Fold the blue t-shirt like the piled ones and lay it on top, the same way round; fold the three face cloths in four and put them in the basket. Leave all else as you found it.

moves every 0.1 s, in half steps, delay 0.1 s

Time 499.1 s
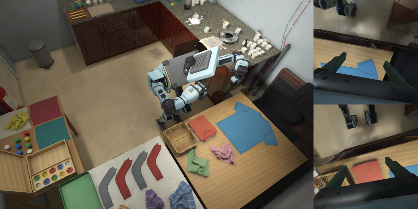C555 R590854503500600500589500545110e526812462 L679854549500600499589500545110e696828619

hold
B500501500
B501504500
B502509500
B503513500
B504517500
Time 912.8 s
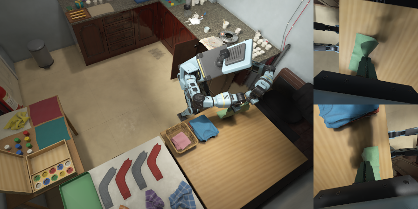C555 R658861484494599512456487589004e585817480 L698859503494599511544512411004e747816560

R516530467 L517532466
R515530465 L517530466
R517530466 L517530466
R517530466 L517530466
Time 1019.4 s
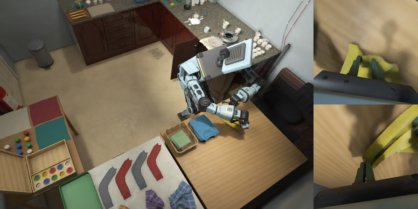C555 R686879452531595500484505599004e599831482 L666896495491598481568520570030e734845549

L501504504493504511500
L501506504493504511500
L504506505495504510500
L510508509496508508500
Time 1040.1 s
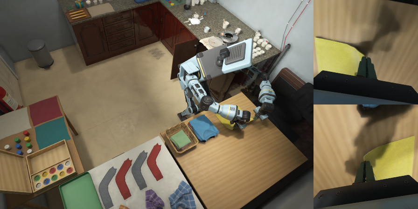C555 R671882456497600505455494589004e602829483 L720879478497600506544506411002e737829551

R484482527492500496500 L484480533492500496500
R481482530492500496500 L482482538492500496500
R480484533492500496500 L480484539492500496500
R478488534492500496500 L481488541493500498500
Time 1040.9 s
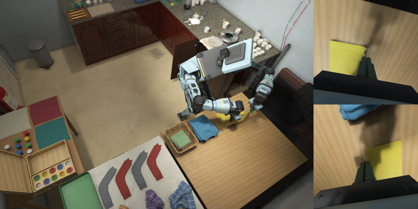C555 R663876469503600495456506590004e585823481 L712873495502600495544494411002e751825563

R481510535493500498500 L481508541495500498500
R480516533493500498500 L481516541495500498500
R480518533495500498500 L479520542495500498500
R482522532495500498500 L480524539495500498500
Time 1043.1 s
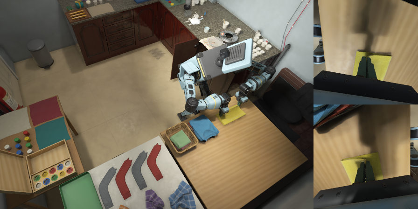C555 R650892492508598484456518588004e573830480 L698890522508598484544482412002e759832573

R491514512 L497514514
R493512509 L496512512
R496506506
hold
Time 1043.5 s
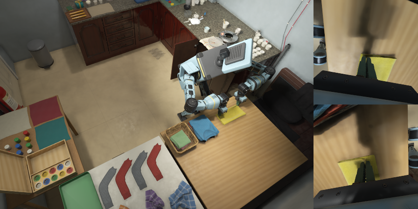C555 R649895495508598484456518588004e572831480 L697893525508598484544482412002e759834573

L500500500
hold
R500500500500500500513 L500500500500500500511
R498502505 L498502505
R495502510500500500522 L495502508500500500516
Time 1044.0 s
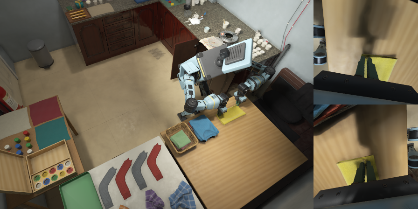C555 R648895495508598484457518588014e572831480 L697893525508598484544482412013e759834573

R494502513 L495502510
R494502513500500500513 L495502510500500500511
R494504513 L496502512e497494499
R494504513e500496500 L495502510
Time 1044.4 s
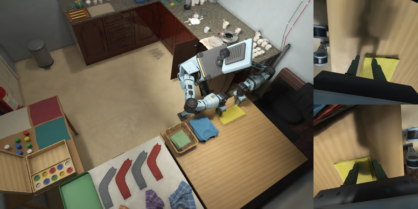C555 R647895498508598484457518588042e571832480 L696894527508598484544482412035e760834573

L496502506
hold
R500500500
hold
R500498500 L500498500
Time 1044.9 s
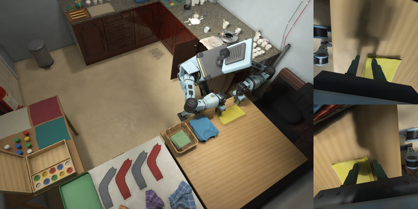C555 R646896499508598484456518588042e571831480 L695894529508598484544482412035e759834573

R500492500 L500488500502496499500
R500484500 L502476499502492499500
R498476501503500501500 L502462499503488501500
R497470499 L502454499503486503500
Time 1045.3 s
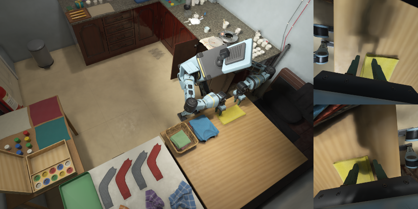C555 R646893499508598484456518588042e571830480 L696891529508599485547483413035e759832573

R495462498503500501500 L503456497503482503500
R495456498503498501500 L504464494505478502500
R490454497503498503500 L502474493505472502500
R487452494503500503500 L504480492503468503500
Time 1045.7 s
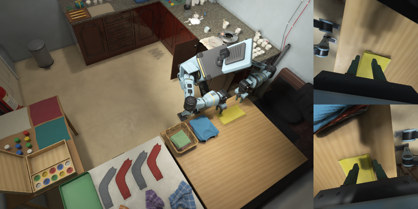C555 R645885499507599486456516588042e570827480 L696882528508599490560487421035e759828573

R485454493e481472507 L505484490501468504500e497486499
R483456489503500501503e479474508 L505486490501468504500
R476458486505500502500e471480508 L505488490503468503500
R469460479 L507492489503468503500
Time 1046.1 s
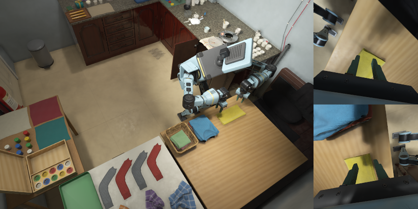C555 R642875497506599488456513589045e566821481 L697878526507599493578490438035e758825572

R463462475503500501500 L506492487504466505500
R460462472503500501500 L506492487501466504500
R455466470503500503500 L506496487501468504500
R454470468503500503500 L506496487501468504500
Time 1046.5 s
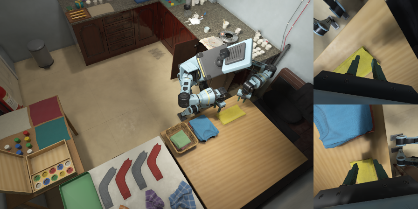C555 R634866491505599491456510589045e557819484 L699877523506600497591494459035e757825571

R453476466505500502500 L506498487502468506500
R454482468e457498516 L505500490500468506500e503498501
R455488470503500501500 L507504489500468506500e505496507
R457492471503500501500 L507504489498468507500e505500507
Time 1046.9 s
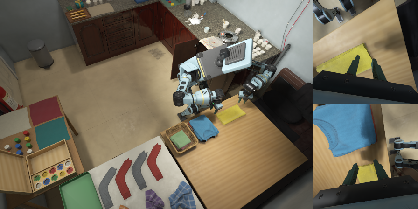C555 R624862484503600494456507589045e547819487 L700876520502600499598498482035e757826571

R457494469503500503500 L506506487498468507500
R456494467503500503503 L506508487498468507500
R456494467503500501500 L504510488499468509500
R456494467503500501500 L504512488499468509500
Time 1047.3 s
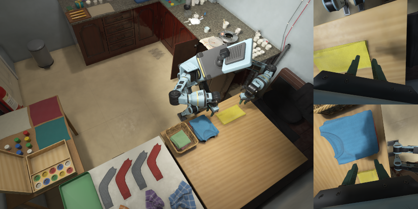C555 R614860477502600496455504589048e540820490 L701878518497600498600504506035e758826573

R456494467 L504512488498468507500
R456496467503500501500 L504514488500468506500
R459498468503500503500 L505514490500470506500
R462500471 L505514490498474505500
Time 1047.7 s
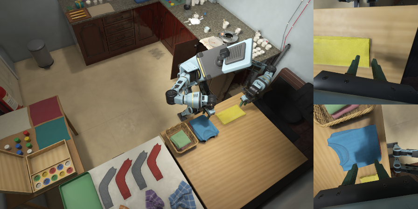C555 R605859470501600498455502589048e533822493 L702881515491600496595509530035e759829574

R470500475 L504512492498478505500
R473498480503500501500 L502512493499482504500
R479498484 L502510495499488503500
R486500490 L502506495499492503500
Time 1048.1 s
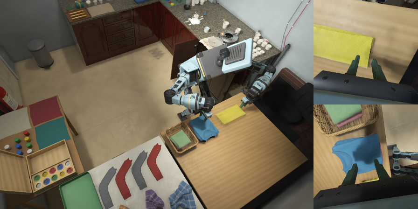C555 R598859465500600500455500589048e530824495 L703883513489599494589513545035e760831575

R493500494 L501502497501494502500
hold
R500500500
Re497494503
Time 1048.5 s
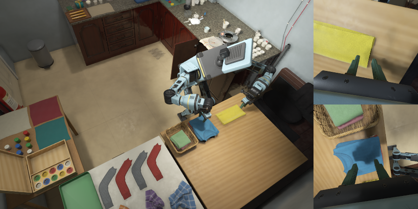C555 R597859463500600500455500589048e530824495 L703884513488599494587514548035e760832575

hold
hold
L498514501e500500500
L497530499500502500500e499508498
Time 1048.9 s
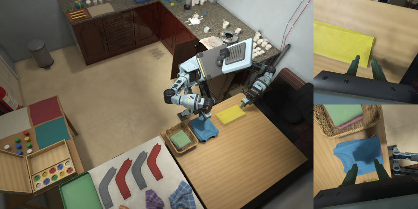C555 R597859464500600500455500589048e530823495 L703884513488599494587514547035e760832575

L497540499500504500500e499516498
L497544499
L500540500497502499500
L500534500
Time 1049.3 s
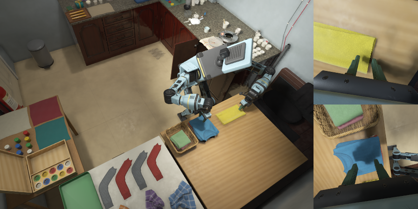C555 R597859464500600500455500589048e530823495 L702893513488599494588514546035e760835574

L500520500500502500500
hold
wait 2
L500500500
L500504500
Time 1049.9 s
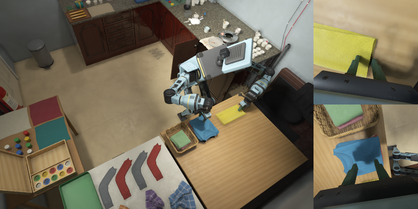C555 R597859464500600500455500589048e530823495 L702896513488599493588514545035e760838574

L500506500
L498506501
L498506501
L498508501
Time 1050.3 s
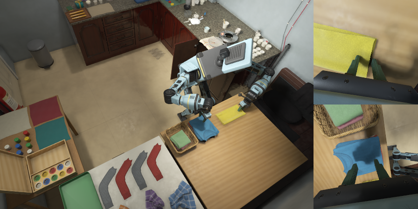C555 R597859464500600500455500589048e530823495 L702897513488599493588514545035e760838574

hold
L500506500
L497506499500500500494
hold
L496504499500500500496
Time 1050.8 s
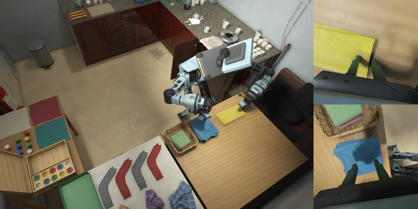C555 R597859464500600500455500589048e530823495 L702897513488599493588514545029e760838574

L495504498
L495506498502500499496
L495506498
L497504499502498499495
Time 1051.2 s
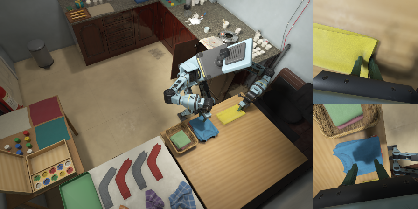C555 R597859464500600500455500589048e530823495 L701897512488599493588514545021e759838573

L495504498
L495506498500500500496
L495506498
L496504499500500500496
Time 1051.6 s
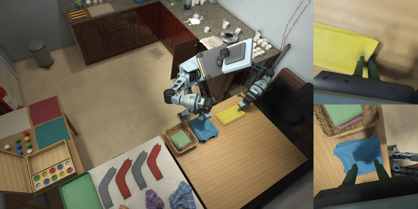C555 R597859464500600500455500589048e530823495 L700897511488599493588514545013e759838572

L495504498
L495506498502500499495
L497506499502500499495
hold
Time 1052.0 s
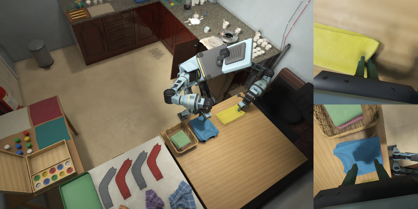C555 R597859464500600500455500589048e530823495 L699897511488599493588514545008e758838572

hold
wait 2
L497492499
L492482496503498497500
L485470493504498494500
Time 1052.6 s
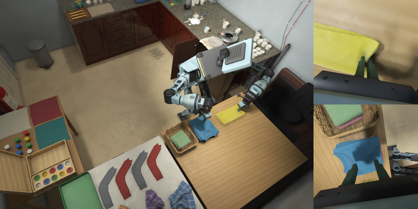C555 R597859464500600500455500589048e530823495 L699896511488599494588513545008e758838571

L479460490504498492500
L477454489504498492500
L476456486505498492500
L472460482505500490500
